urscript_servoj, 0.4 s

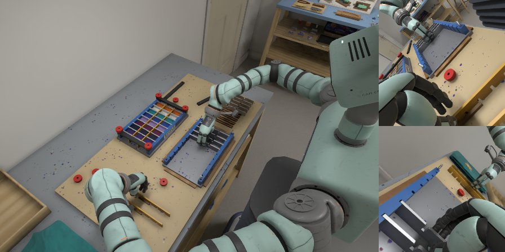R joints 69 50 -64 108 106 -60 -6, 436 -26 45, -2 6 -100, 4 100 6, 11, tips 12 28 105, 20 51 105, 5 51 105. L joints 70 76 -71 88 149 -74 -56, 501 288 56, 0 0 -100, 0 100 0, 11, tips 12 -27 105, 20 -51 105, 6 -51 105. Torso joints 222. Base. Camera 195 530 784, 34 -59 -73, -84 -54 5
servoj([1.2021, 0.8641, -1.1138, 1.8837, 1.8531, -1.0536, -0.1043]) # right
rq_move(221) # right
set_thumb([0.012, 0.028, 0.105]) # right
set_index([0.020, 0.051, 0.105]) # right
set_middle([0.005, 0.051, 0.105]) # right
servoj([1.2251, 1.3285, -1.2307, 1.5275, 2.6000, -1.2910, -0.9736]) # left
rq_move(220) # left
set_thumb([0.012, -0.027, 0.105]) # left
set_index([0.020, -0.051, 0.105]) # left
set_middle([0.006, -0.051, 0.105]) # left
set_torso([0.222])
set_base([0.000, 0.000, 0.0000])

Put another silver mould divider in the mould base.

servoj([1.2346, 0.9554, -1.0718, 1.9372, 1.9590, -1.0963, -0.1084]) # right
rq_move(222) # right
set_thumb([0.012, 0.027, 0.105]) # right
set_index([0.020, 0.050, 0.105]) # right
servoj([1.2255, 1.3291, -1.2309, 1.5295, 2.5990, -1.2901, -0.9723]) # left
rq_move(219) # left
set_middle([0.005, -0.051, 0.105]) # left
